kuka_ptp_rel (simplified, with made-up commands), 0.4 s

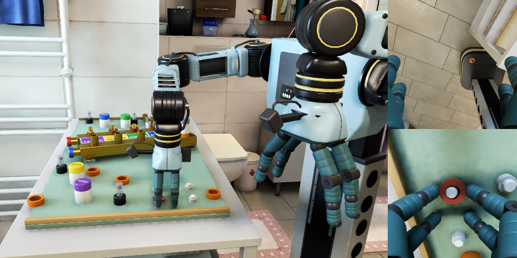R joints 83 20 -92 84 -96 85 3, 497 -44 28, 0 0 -100, -49 -87 0, 27, tips 19 -21 131, 19 22 131, -19 22 131, -19 -22 131. L joints 122 61 -110 98 -74 96 -54, 472 311 207, 0 0 -100, 0 -100 0, 112, tips 19 66 131, 19 -66 131, -19 -66 131, -19 66 131. Torso joints 664. Base. Camera 839 589 432, -52 -80 -31, -84 53 4

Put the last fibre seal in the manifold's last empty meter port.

R: PTP_REL {A1 1.19, A2 0.80, A3 0.83, A4 1.01, A5 0.95, A6 1.36, A7 0.05}
R: GRIP(8.1)
R: SET_thumb({thumb_x 0.0, thumb_y 11.0, thumb_z -3.1})
R: SET_index({index_x 0.0, index_y -14.6, index_z -4.0})
R: SET_middle({middle_x 0.0, middle_y -15.1, middle_z -4.1})
R: SET_ring({ring_x 0.0, ring_y 15.1, ring_z -4.1})
